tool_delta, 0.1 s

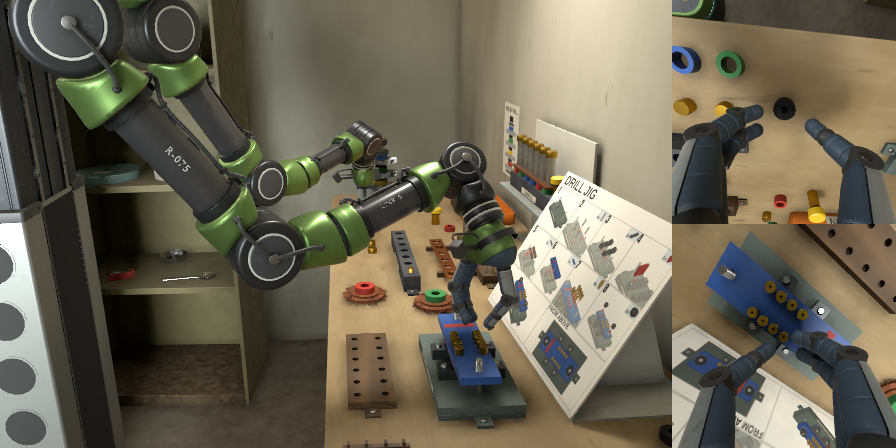R 210 432 899, -12 98 -13, -69 1 72, 19, tips 0 -18 145, 12 17 146, -12 20 148. L 61 473 1645, 1 100 0, 0 0 100, 45, tips 0 32 145, 12 -31 147, -12 -31 147. Base. Camera 531, -1 29 96, 100 4 0

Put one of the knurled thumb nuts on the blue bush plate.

R500500499500500500498t500500500i500500500m500496499 L500500500500500500501t500500500i500500500m500500500 B500500500
